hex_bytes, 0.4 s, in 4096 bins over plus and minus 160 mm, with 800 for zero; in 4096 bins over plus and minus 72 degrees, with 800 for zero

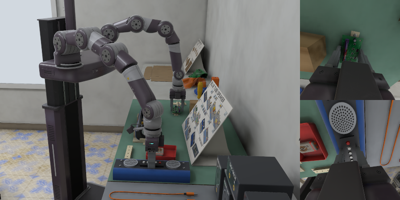R 14 641 1082, 0 100 1, -6 1 -100, 38. L 172 675 1769, 0 100 0, -100 0 5, 55. Base. Camera 697, 0 33 94, 100 -1 0

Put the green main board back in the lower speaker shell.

800800800800800800FF482481353F80080080085B800800800
